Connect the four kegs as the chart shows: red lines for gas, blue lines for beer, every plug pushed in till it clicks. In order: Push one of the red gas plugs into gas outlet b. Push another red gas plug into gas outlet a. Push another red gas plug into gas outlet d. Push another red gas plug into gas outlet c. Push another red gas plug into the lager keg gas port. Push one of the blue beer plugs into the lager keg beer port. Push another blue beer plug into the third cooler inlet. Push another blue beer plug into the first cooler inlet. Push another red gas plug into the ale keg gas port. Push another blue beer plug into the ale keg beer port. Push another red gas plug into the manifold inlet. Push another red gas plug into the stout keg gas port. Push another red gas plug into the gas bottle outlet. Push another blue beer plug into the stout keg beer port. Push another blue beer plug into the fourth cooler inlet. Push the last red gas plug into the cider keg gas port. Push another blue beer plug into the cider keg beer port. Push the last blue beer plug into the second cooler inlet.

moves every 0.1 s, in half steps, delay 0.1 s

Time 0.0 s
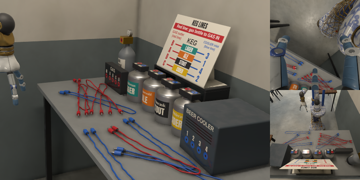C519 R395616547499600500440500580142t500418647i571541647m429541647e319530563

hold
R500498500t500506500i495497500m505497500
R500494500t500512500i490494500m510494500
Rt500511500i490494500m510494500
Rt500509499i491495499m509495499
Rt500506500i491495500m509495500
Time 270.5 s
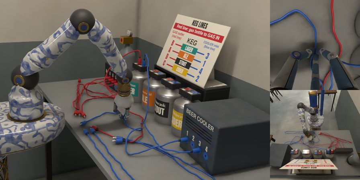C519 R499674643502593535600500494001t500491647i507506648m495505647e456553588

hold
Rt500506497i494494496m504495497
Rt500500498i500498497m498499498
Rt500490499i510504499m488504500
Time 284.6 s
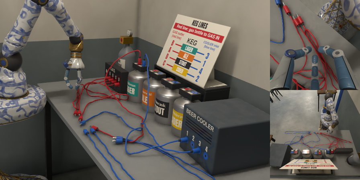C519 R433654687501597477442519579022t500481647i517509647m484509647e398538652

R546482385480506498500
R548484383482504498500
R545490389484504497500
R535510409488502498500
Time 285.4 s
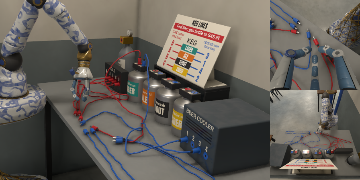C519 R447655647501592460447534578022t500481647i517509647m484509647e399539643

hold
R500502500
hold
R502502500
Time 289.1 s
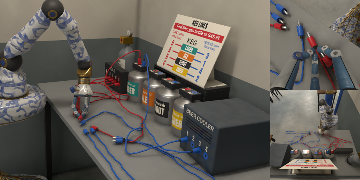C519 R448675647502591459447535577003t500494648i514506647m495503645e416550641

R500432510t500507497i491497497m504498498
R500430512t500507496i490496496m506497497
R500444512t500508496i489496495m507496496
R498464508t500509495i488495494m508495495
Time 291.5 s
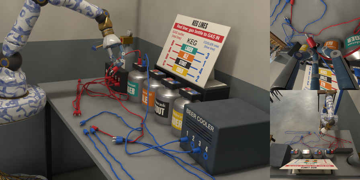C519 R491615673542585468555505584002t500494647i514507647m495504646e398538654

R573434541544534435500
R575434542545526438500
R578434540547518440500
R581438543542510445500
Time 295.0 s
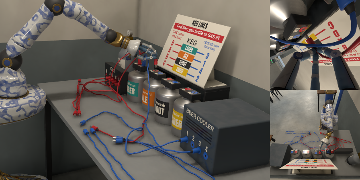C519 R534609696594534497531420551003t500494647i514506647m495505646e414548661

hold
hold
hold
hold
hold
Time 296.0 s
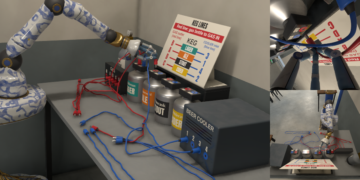C519 R534609696594534497531420551003t500494647i514506647m495505646e414548661

hold
hold
hold
hold
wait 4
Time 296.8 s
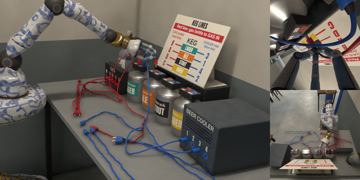C519 R534609696594534497531420551003t500494647i514506647m495505646e414548661

hold
hold
R503502496507500504500
R504504491515500507500
R507504487523500509500
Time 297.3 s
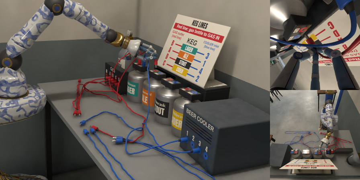C519 R534610695594535497532419549003t500494647i514506647m495505646e414548661

R506506489526500511500
R504508493522500511500
R501508496
R500504498504498501500
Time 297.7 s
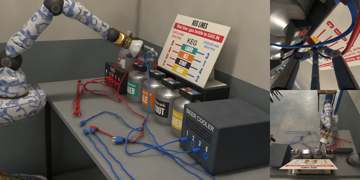C519 R535612693591542504539414535003t500494647i514506647m495505646e414548658

hold
hold
hold
hold
hold
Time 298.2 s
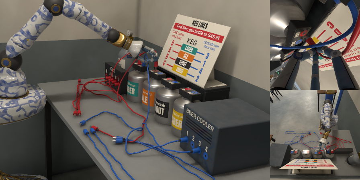C519 R535612693591542505538414534003t500494647i514506647m495505646e414548657

hold
hold
R500502498502500502500
R500506498504500503500
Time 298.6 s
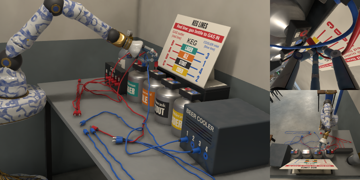C519 R535612693591542505538414534003t500494647i514506647m495505646e414548657

R500510498
R500514500
R500512500
R500510500
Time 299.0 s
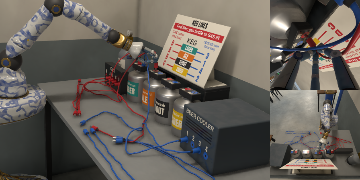C519 R535614693590543505539414533003t500494647i514506647m495505646e415548656

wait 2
Rt500506497i490496496m506494497
Rt500507496i489495495m507494496
R500502500t500507497
R500504500
R500508500500502502500m506494496
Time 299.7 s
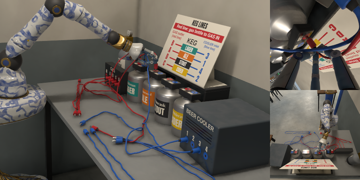C519 R535615693590543505539414533002t500496647i514507647m495505646e415549656

R500510500
R500512502
R502512502
R502512502
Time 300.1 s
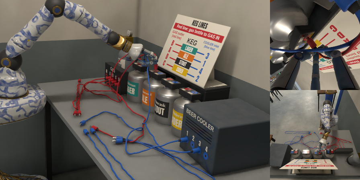C519 R535617693590544505540414533002t500496647i514508648m495506647e416549656

R500512500
R500514500
R502516500
R502518500
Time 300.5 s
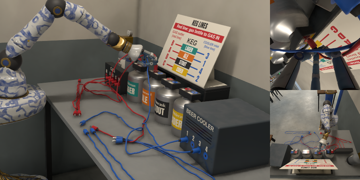C519 R535618693590543504540414533003t500497647i514509648m495507647e416550656

R502520500
R502522502
R502522502
R502520502
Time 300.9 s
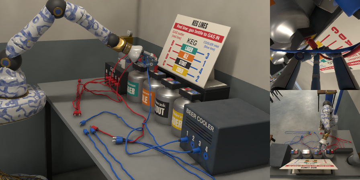C519 R535619693590543504539414533003t500498646i514511648m495508647e417550656

R502522502
R502524502m507490495
Rt500503498i488489494m508489494
Rt500504497i487488493m509488493
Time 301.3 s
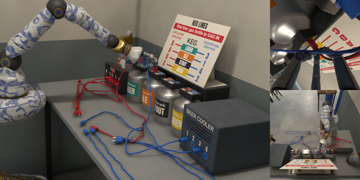C519 R535620693590542504539414532004t500500645i513513648m495510647e418551656

Ri486487492m510487492
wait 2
R503512505
R503506505
R503498505
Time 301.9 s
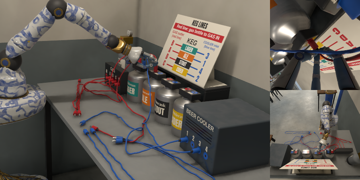C519 R535620693591542504539414533004t500500645i513513648m495510647e418551656

R501494504500498502500
R502496502t500505498i489490495m508491495
R502498502t500505498i490492496m507493496
Ri490493495
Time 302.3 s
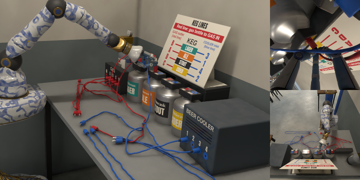C519 R535619693590543505540414533002t500497646i513509647m495506647e417550656

Rm507493495
hold
Rt500501498i493495496m503496497
Rt500492500i499498498m495500499
Rt500486500i503501499m490503500
Rt500486501i503502499m490504500
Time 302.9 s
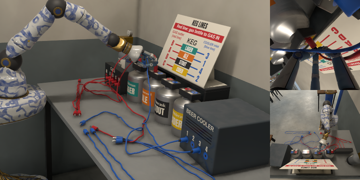C519 R535618693590543505540414533004t500494646i514508648m494506647e417550656

Rt500485502i502502499
Rt500486503
Rt500486503
R500504502t500487504
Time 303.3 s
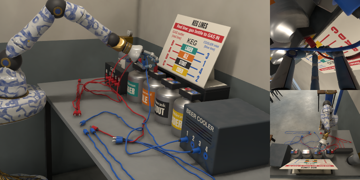C519 R535618693590543505539414533019t500486644i517509647m484509647e417550656

R492494498i501501500
R480486498t500499501
R464474499t500501500
R449460498t500504500
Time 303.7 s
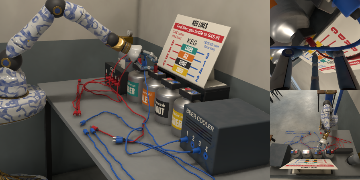C519 R533618693590544505540414533027t500473648i517510646m484510647e415549656

R437452498t500506499
R435450497t500506499i499500500
R442456496
R452464496
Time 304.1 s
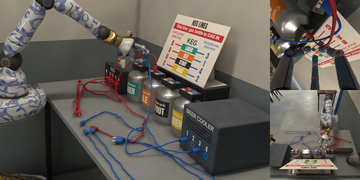C519 R521608693590543505539414533024t500479647i517510646m484510647e403540655

R466474495
R480484498
R490492498
hold
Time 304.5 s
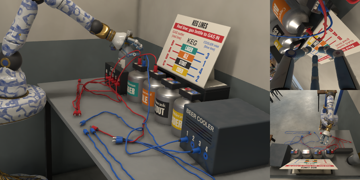C519 R514602692590543505539414533022t500481647i516510646m484510647e394536656

R500500500
hold
hold
hold
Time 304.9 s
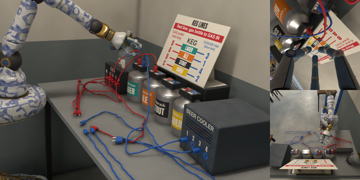C519 R513602692590544505540414533022t500481647i516510646m484510647e393535656

R487500491493498503500
R471500480485496505500
R444498464469490512500
R424502450455486520500
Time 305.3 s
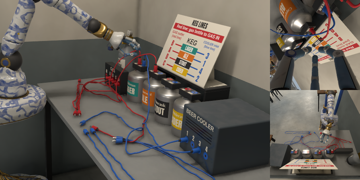C519 R511602690589545504541417538022t500481647i516510646m484510647e390534656

R421500445448482524500
R429502447446478526500
R435504450445476530500
R436504452445472532500
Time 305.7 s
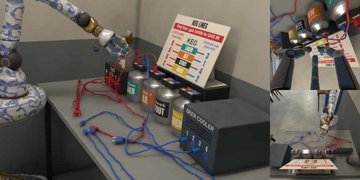C519 R495603679581558497544442569022t500481647i516510646m484510647e375530656

R436504452446468536500
R435506446443462541500
R434508442440456547500
R437512438441450549500
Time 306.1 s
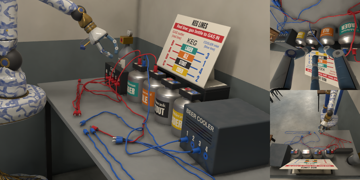C519 R479604667564575487530491595022t500481647i516510646m484510647e365529657

R442516435447446552500
R450530433450444555500
R458546434454442558500
R467562440460440559500
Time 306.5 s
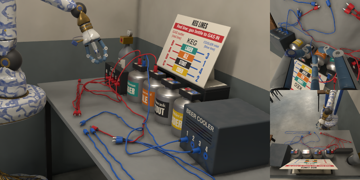C519 R467609653541588477487531594022t500481647i516510646m484510647e363529656

R471576449465440560500
R472588458471440562500
R473598464477438563500
R474606468483440562500
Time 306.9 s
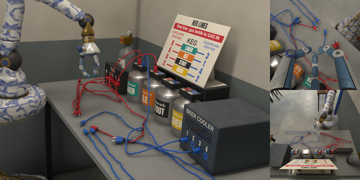C519 R459626643513594468434533568022t500481647i516510646m484510647e376530654

R475614471490444559500e604534480
R480608478494454548500
R485594483498468532500
R489568492499484516500
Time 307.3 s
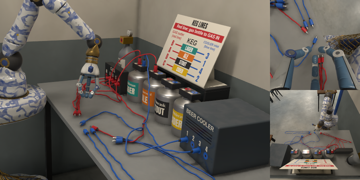C519 R454649637490592462407504536022t500481647i516510646m484510647e397537651

R495544497
R498522500
hold
hold
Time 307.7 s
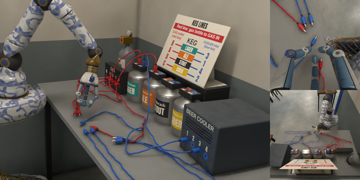C519 R453657636487591461405500532022t500481647i516510646m484510647e405541650

R502512500
R500528498
R501548496
R499562496502500500500
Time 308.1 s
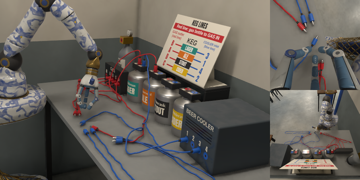C519 R453661636487591461405500532022t500481647i516510646m484510647e407542650

R500564498
R500556500
R500544500
R500532500
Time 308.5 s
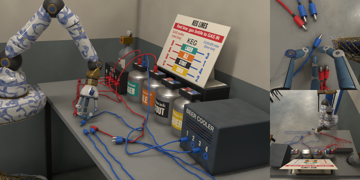C519 R453674635487592462405500532022t500481647i516510646m484510647e415548650

R500524500
R500522500
R498520498m493502503
R498520500m491502504
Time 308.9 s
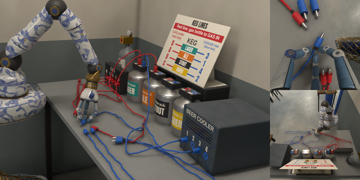C519 R453677635488592462405501532017t500482646i516510646m490509643e418551651

R498520500t500498501i500499500m492501504
Rt500502500i495497498m497498502
Rt500505499i491495496m501496500
Rt500506498i490494495m503495499
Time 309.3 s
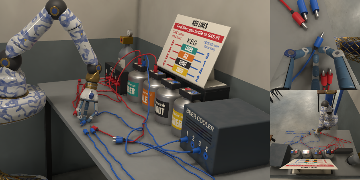C519 R453677635488592462405501532016t500482645i515509646m491508643e418551651

hold
Rt500504499
hold
hold
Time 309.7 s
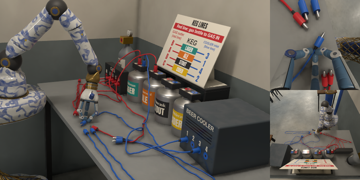C519 R454678635489592461405502532005t500485643i507504642m493505642e418551651

hold
Rt500503500i500499500m500499500
Rt500500501i504502502m496502502
Rt500497503i508504504m492504504
Rt500496503i509505504m490505504
Rt500495504m489506505
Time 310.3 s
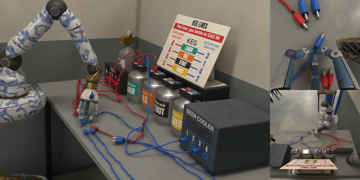C519 R454678635489592461405502532009t500485643i512507645m493505642e418551651

Rt500495504m487506506
Rt500494505m486507507
Rt500496504i499499501m491504506
Rt500500502i497498500m496501504
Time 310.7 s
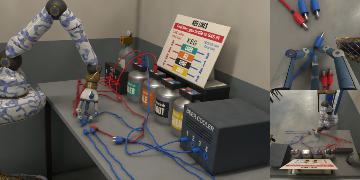C519 R454677635489592462405502532014t500485645i516509646m491506643e418551651

Rt500502502i496498500m497501504
Ri495498500m498500503
Rt500502501i496498500m499500503
Rt500503501i496497500m499499503
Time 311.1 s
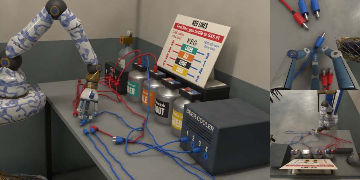C519 R454677635489592461405502532010t500486646i513507647m493506644e418551651

Ri496497500m500499502
Rt500504501i495497500m500498502
Rt500505500i495497499m501498501
Ri494497499m497500501
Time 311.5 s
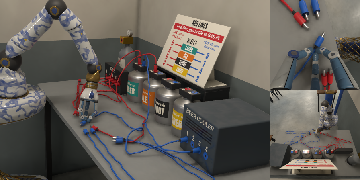C519 R454677635489592461405502532005t500486647i509505647m494505645e418551651

Rt500501500i494496499
hold
Ri494496499
Rt500504498i495497496m501498499
